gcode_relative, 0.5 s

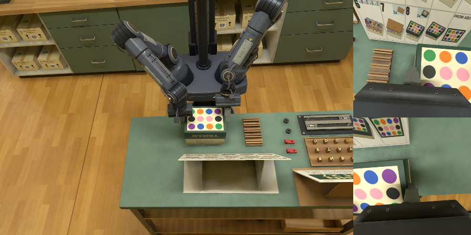R 387 -112 115, 1 2 -100, 1 -100 -2, 0. L 384 102 119, 50 -1 -86, 1 -100 2, 0. Base. Camera 1120 -7 1255, -55 -10 -83, -2 99 -10

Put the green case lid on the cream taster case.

T1 G91 G1 X0.2 Y0.1 Z-6.6 A1.9 B0.1 C0.4 S0.2
T2 G91 G1 X-0.8 Y-1.7 Z0.4 A2.0 B0.2 C0.2 S0.0
